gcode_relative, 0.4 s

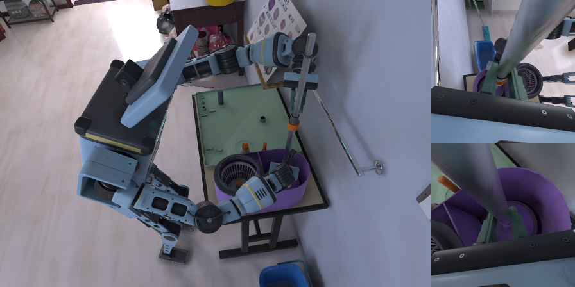R 627 53 907, 11 70 -70, 99 -16 -1, 24. L 630 63 1240, -6 -71 -70, -100 8 1, 20. Base. Camera 511 -683 1959, -15 62 -77, 99 14 -7

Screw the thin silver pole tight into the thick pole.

T1 G91 G1 X0.0 Y0.0 Z0.0 A0.0 B0.0 C0.0 S0.7
T2 G91 G1 X0.1 Y0.2 Z1.0 A-0.2 B-0.1 C0.3 S34.8
